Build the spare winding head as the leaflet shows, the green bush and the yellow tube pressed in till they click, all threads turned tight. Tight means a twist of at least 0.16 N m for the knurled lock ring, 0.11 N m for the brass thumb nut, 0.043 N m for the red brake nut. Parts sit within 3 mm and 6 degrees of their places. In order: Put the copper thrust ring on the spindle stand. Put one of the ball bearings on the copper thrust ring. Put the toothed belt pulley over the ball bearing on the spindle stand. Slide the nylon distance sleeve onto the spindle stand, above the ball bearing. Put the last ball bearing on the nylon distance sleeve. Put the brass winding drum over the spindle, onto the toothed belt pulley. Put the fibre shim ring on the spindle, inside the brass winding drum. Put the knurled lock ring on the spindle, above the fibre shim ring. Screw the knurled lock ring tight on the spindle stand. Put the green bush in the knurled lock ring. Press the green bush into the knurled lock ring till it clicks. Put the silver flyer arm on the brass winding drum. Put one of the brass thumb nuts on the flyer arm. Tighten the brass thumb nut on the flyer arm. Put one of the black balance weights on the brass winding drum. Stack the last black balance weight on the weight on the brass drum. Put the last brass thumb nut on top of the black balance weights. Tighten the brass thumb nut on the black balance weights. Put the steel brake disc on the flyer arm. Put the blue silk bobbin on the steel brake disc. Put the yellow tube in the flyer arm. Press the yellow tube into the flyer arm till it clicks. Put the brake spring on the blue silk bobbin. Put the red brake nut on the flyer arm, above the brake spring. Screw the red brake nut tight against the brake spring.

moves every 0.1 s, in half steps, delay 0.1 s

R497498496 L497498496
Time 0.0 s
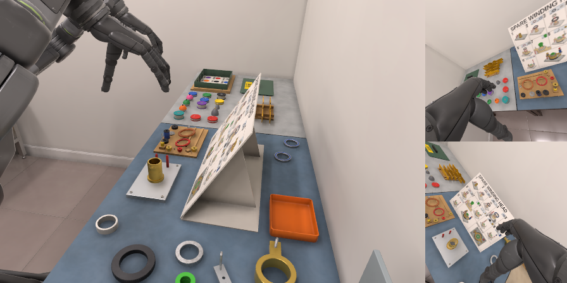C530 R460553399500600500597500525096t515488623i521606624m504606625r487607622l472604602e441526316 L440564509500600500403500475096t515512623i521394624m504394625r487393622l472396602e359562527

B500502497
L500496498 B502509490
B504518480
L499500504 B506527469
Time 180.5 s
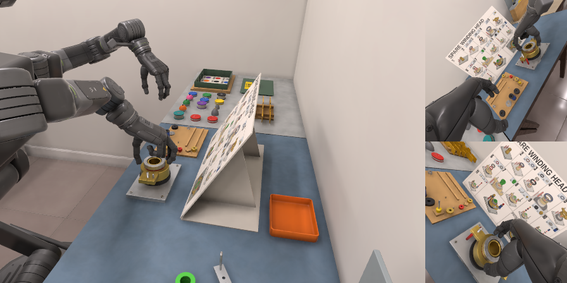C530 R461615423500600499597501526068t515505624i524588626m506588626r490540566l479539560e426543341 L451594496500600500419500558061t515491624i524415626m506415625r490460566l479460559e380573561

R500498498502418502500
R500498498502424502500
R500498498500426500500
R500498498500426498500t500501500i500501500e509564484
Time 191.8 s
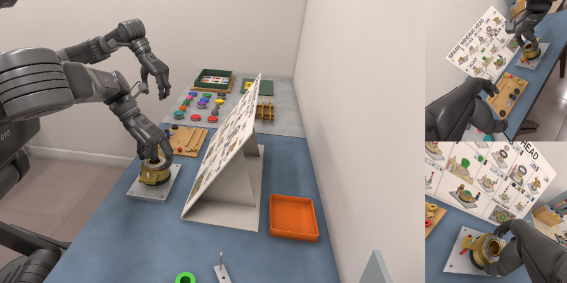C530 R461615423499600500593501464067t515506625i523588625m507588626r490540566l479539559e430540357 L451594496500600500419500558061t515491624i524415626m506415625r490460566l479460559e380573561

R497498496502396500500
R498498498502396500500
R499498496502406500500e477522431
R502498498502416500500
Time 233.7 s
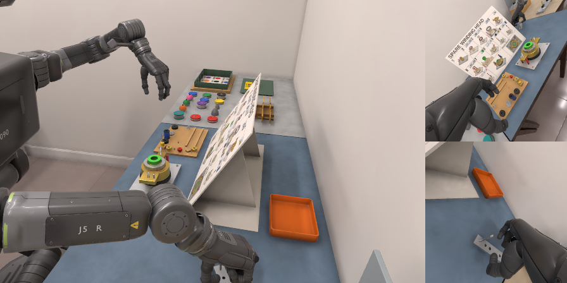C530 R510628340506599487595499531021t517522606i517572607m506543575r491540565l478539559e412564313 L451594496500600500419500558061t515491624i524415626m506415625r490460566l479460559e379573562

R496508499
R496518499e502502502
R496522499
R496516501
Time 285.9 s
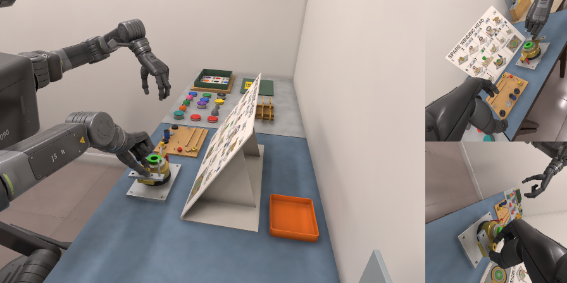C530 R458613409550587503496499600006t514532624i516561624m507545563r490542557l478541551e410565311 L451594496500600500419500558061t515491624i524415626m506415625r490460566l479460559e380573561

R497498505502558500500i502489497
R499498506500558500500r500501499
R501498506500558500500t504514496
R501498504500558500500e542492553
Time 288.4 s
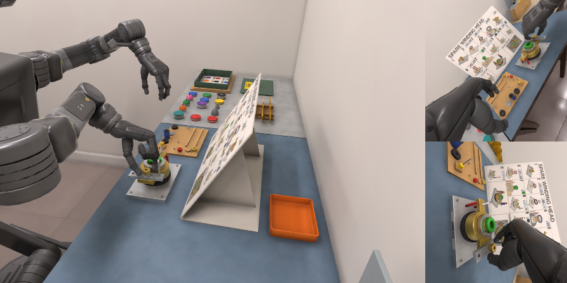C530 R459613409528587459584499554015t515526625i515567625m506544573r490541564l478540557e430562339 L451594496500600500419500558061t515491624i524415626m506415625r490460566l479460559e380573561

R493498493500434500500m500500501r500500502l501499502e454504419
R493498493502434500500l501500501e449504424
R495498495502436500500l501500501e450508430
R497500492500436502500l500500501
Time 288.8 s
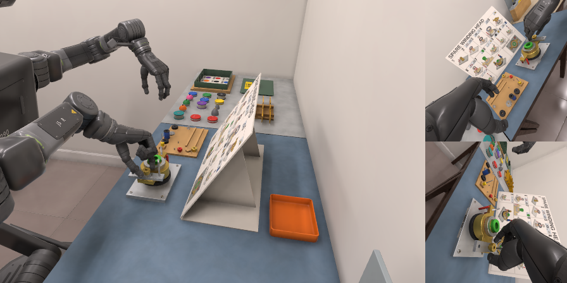C530 R458613409544586476551499586015t515526625i515567625m506544574r490541566l479540559e421562323 L451594496500600500419500558061t515491624i524415626m506415625r490460566l479460559e380573561

R497500492500434502500
R497498492500434500500
R499498492502436500500
R501496492502438500500
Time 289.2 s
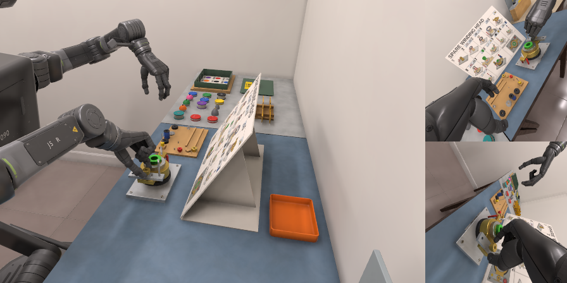C530 R458613409550587497507499600015t515526625i515567625m506544574r490541566l479539560e412563313 L451594496500600500419500558061t515491624i524415626m506415625r490460566l479460559e380573561

R501498492500438500500
R501498494500436500500
R499498496500436500500
R499498496502434500500
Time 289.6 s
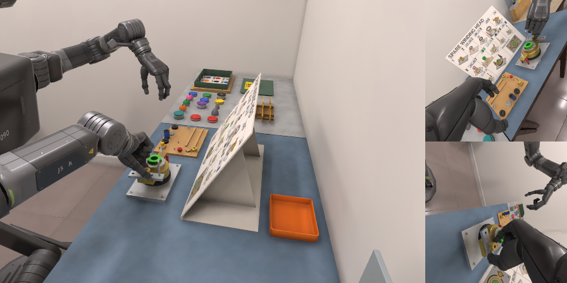C530 R458613408546587519464499593015t515526625i515567625m506544574r490541566l479539560e409566310 L451594496500600500418500558061t515491624i524415626m506415625r490460566l479460559e380573561

R499498496500432500500e527526524
R499498496500438500500t500503499
R500496498500450500500t501507498i501495499m500500499r500500499l500500499
R500498498500466500500t500502500i500498500m500500501r500499500
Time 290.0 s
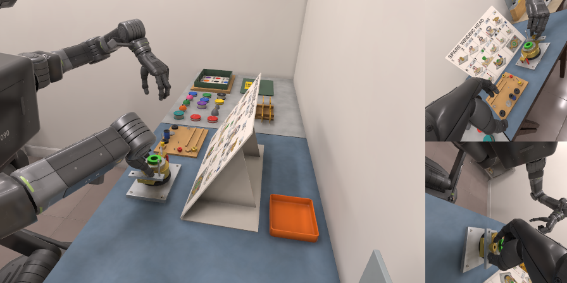C530 R458613408533587537427498569013t515528624i515567625m506544574r490541566l479539560e415572315 L451594496500600500419500558061t515491624i524415626m506415625r490460566l479460559e380573561

R498498498500484500500t500501500i500498500m500500501
Rt500506499i501494499m500500498r500500498l501500499
R498498498t501513497i502488497m500500497r500500497l501500497
Rt501513497i502489497m500500497r500500497
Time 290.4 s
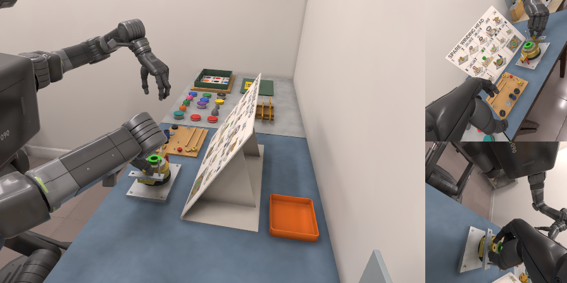C530 R458613408529587541420498560007t515531624i516562625m506544573r490540565l479539558e417573317 L451594496500600500419500558061t515491624i524415626m506415625r490460566l479460559e380573561

Rt500497501i499504501m500500502r500500502l500500502
Rt500496501i498504501r500500502l500500502
Rt500496501i498504501
R500500500t500498500i499501500r500500501l500500501
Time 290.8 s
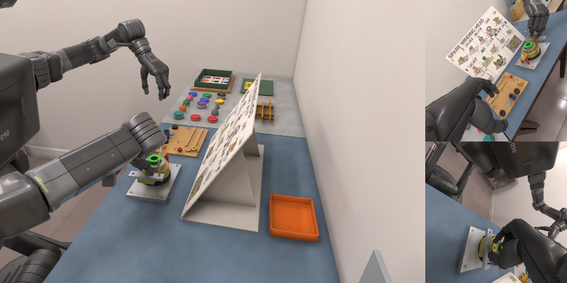C530 R458613408529587541420498560010t515529625i515565625m506543574r490540565l479539559e417573317 L451594496500600500419500558061t515491624i524415626m506415625r490460566l479460559e380573561

Rt500500499
Rt500501500i500499500
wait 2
Rt500503500i501496500
R498498498t500506500i501494500
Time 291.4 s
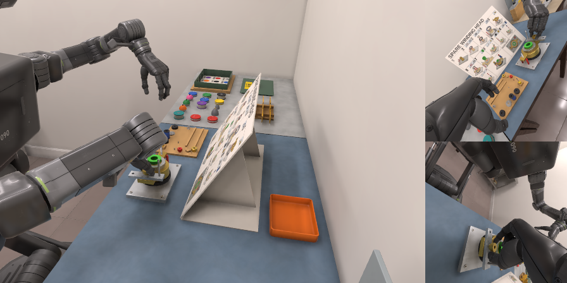C530 R458613408529587541420498561010t515529625i515565626m506543574r490540566l479539560e418573318 L451594496500600500418500558061t515491624i524415626m506415625r490460566l479460559e380573561

R498498498500502500500t500506500i501494500
R498498498500504500500t500503499i500496499
R496498499500516498500t501508497i501491497m500500499r500501498l500500499
R496498501500532498500t502514495i502486495m500500497r500500497l500500497e480488477
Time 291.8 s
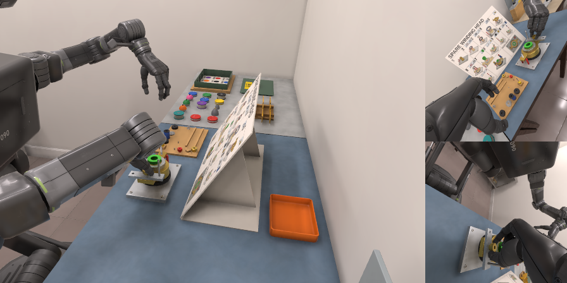C530 R458613408530587540422498562007t515531625i515562626m506543574r490540566l479539560e417573317 L451594496500600500419500558061t515491624i524415626m506415625r490460566l479460559e380573561

R496498501500546500500t502516495i502485495l501500497
R496498501500554500500m500500497r500500497
R496498501500556500500t501514496m500500497r500500497l501501498
R496498503500556500500m500500497l500500498e478464482
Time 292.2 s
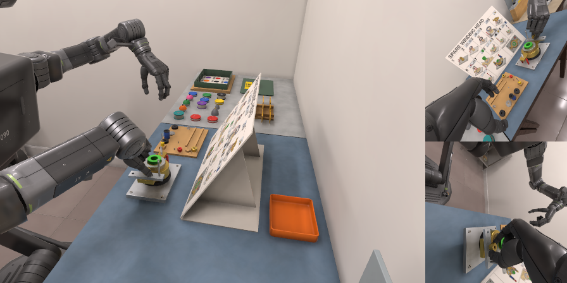C530 R458613408541587527447499585005t515533624i515561626m506544571r491540562l479539556e413571313 L451594496500600500419500558061t515491624i524415626m506415625r490460566l479460559e380573561

R496498503500556500500m500500497r499500497l500500498
R496498503500558500500
R496498503502558500500m500500497r500501497l500501498
R496498503502558500500
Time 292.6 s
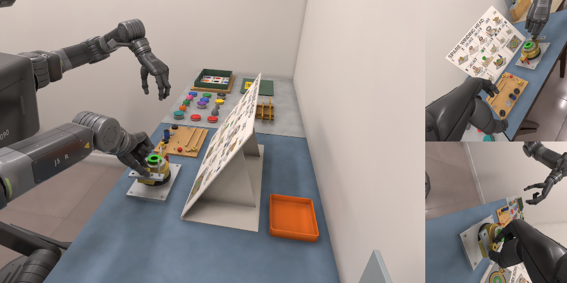C530 R458613408548587509484499599005t515533624i515561626m507544567r490540559l479540554e409563310 L451594496500600500419500558061t515491624i524415626m506415625r490460566l479460559e380573561

R497498505500558500500m500500497r500501498l500501498
R499498504500558500500
R501498504500558500500
R501498504500558500500m500501498r500501499l500501499
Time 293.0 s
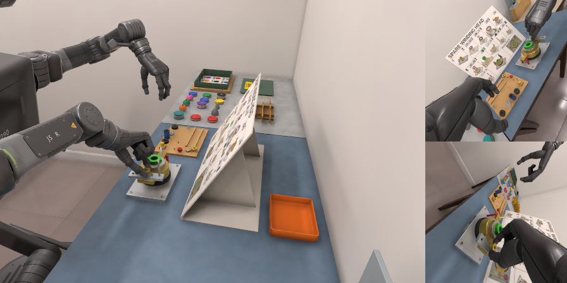C530 R458613409548587489524499597005t515533624i515561626m507544564r490541557l478541552e412560314 L451594496500600500419500558061t515491624i524415626m506415625r490460566l479460559e380573561

R501496504500558498500e542492551
R500496502500558498500
R502496502500558498500r499502499
R502498502500558500500
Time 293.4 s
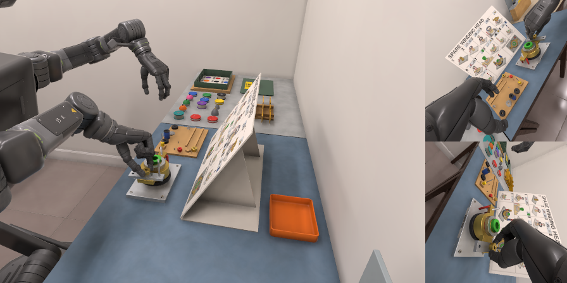C530 R458613409540587471561499580006t515532624i515561626m507545562r490542556l478542551e421559324 L451594496500600500418500558061t515491624i524415626m506415625r490460566l479460559e380573561

R502498502500558500500e538486572
R502498502500556500500
R502496502500550498500
R500498500500542500500t501511497i502489497
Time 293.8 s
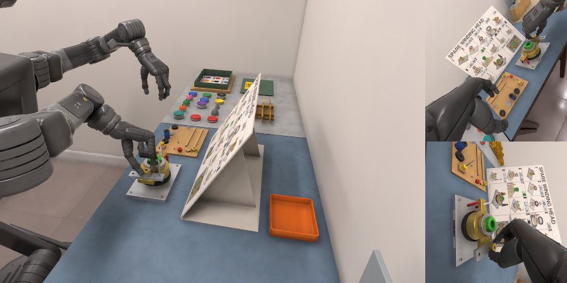C530 R459613409526587458587499550006t515532624i515561626m507545562r490543556l478542551e428557337 L451594496500600500419500558061t515491624i524415626m506415625r490460566l479460559e380573561

R500498500500526500500t500504499i500496499
Rt500499500i500501500
R498498498500502500500t500499500i500501500
R497498496500502500500t500499500i500502500
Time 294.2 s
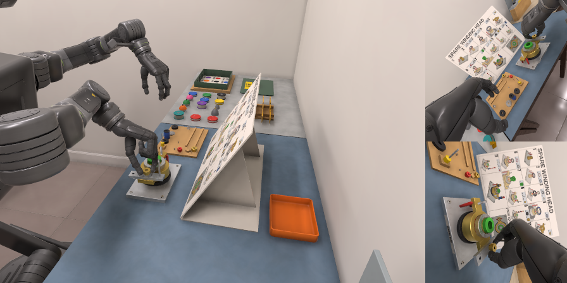C530 R459613409519587454594498535008t515531625i515562626m507545562r490543556l478542551e431558344 L451594496500600500418500558061t515491624i524415626m506415625r490460566l479460559e380573561

Rt500498500i499502500
Rt500495500i499505500m500500502r500499501l500499501
Rt500496500r500499502l500500503
Ri500502500m500500505r500498506l500499504
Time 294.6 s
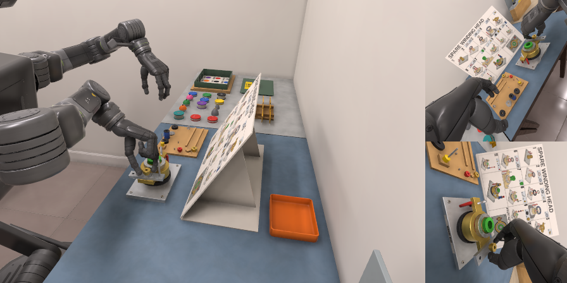C530 R459613409518587454594499535014t515527625i515567626m507545563r490542556l478542551e432558344 L451594496500600500419500558061t515491624i524415626m506415625r490460566l479460559e380573561

Rm500499508r500499504l501498506
R498498498500492500500r500499507
R498498498500476500500m499501504l500500502
R495498497500460500500m499500502r500499503l500500502
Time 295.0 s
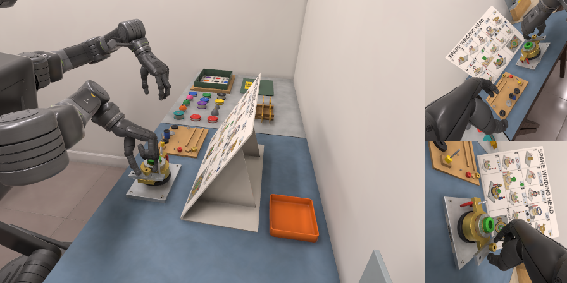C530 R459613409520587454592499538015t515526625i515568626m507544571r490541564l478540558e431558344 L451594496500600500419500558061t515491624i524415626m506415625r490460566l479460559e380573561

R495498495502446500500m500500502r500500501e471502432
R493498493502438500500r500500501
R493498493500434500500i500499499m500500502l501499501
R495498493500434500500e451506424
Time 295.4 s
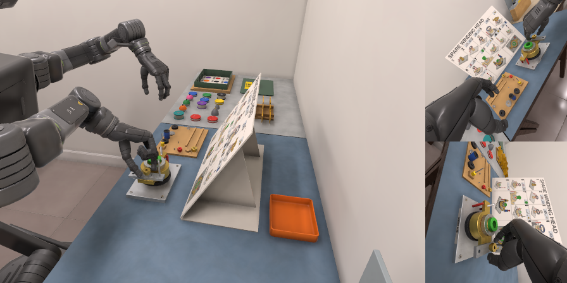C530 R458613409536587465571499571015t515526625i515568626m507544573r490540566l478540559e426558332 L451594496500600500419500558061t515491624i524415626m506415625r490460566l479460559e380574561

R497498494502434500500
R497496492502434500500
R497502492500436502500
R499498492500436500500
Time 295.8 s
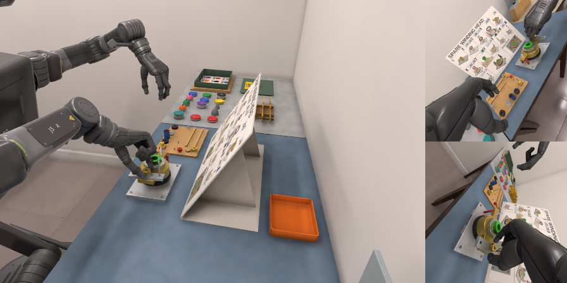C530 R458613409548587485531499595015t515526625i515567625m506544574r490540566l479539560e416560317 L451594496500600500419500558061t515491624i524415626m506415625r490460566l479460559e379573561

R499498494502438500500
R499496494502440500500
R499496494500442500500
R499498494500442500500e501542492
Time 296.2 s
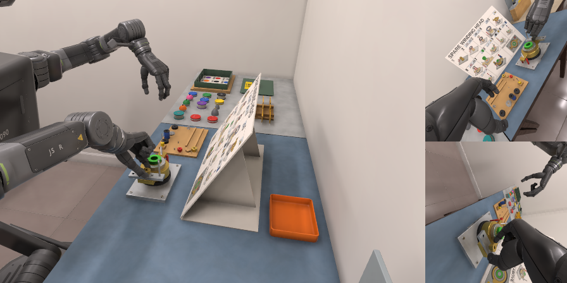C530 R458613408549587507489499599015t515526625i515567625m506544574r490540566l479539560e409560311 L451594496500600500418500558061t515491624i524415626m506415625r490460566l479460559e380573561

R499500494500440500500
R501500494500436500500
R501496496502434500500
R499498496502434500500t500503499i500498500
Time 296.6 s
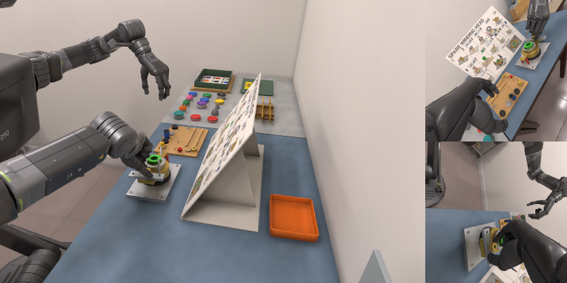C530 R459613408542587527448499586015t515526625i515567625m506544574r490540566l479539560e411568311 L451594496500600500418500558061t515491624i524415626m506415625r490460566l479460559e380573561

R499498496500444500500t500505499
R500498498500456498500t501509498i501493498m500500498r500500498l500501498e526506528
R500498498500476498500t501500500i500499500m500499500r501500500l500500499
R498498498500490500500t500504499i500496499m500500499r500500499
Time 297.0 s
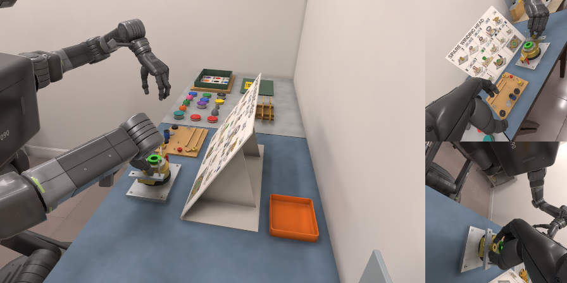C530 R458613408530587540421498561008t515531624i516563624m506544573r490540565l479539559e417573317 L451594496500600500419500558061t515491624i524415626m506415625r490460566l479460559e380573561

Rt500509498i501491498m500500497r500500497l500500498
Rt501512497i502488497m500500497l501501497
Rt501511497i502491497m500500497r500500497
Rt501512497i501490497m500500497r500500497l501501498
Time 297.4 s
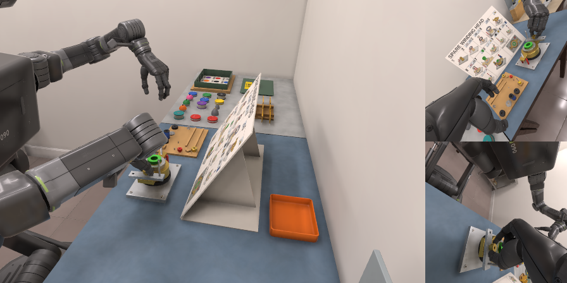C530 R458613408528587541420498560006t516531624i516561624m506544570r490540562l479540556e417573317 L451594496500600500419500558061t515491624i524415626m506415625r490460566l479460559e380573561

R500498500500502498500t500508498i500494498m500500497l500500498
Rt500504499i500498500m500500497r500500497l500500498
R500498500500502500500m500500497l500500498
R498498500500510500500r500501498l500501498
R496500503500524500500t500505499i500494499m500501498
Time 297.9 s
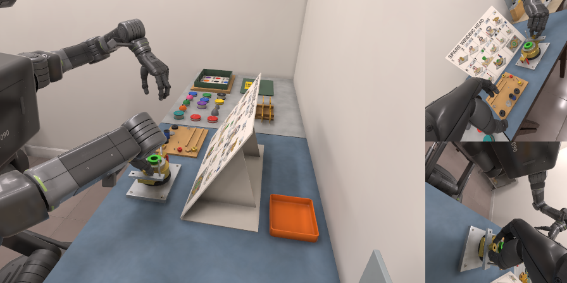C530 R458613408529587541421498561007t516531624i516563625m507544566r490540559l479540553e417573317 L451594496500600500419500558061t515491624i524415626m506415625r490460566l479460559e380573561

R496498503500540500500
R496498503500550500500t500506498i501494498r499502499
R494500503500556500500t500507498i501494498e473472475
R496498503500558500500
